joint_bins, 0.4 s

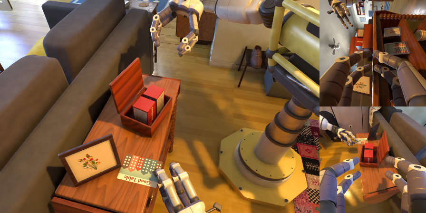R joints 54 68 -19 139 -95 73 -75, 608 -303 250, 61 52 -60, 70 -70 12, 92, tips 29 -59 235, 29 59 234, -29 59 235, -29 -59 235. L joints 88 47 -117 85 -154 -53 -130, 773 143 1, 10 -100 0, 0 0 -100, 4, tips 29 13 234, 29 -16 234, -29 -16 234, -29 17 234. Torso joints 336. Camera 918 483 759, -22 -64 -73, -95 32 0

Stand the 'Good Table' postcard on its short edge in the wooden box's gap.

128 128 128 128 128 128 128 117 128 128 128 128 128 128 128 128 128 128 128 128 129 129 128 129 128 128 128 0 128 127 128 128 132 128 128 132 128 128 124 128 128
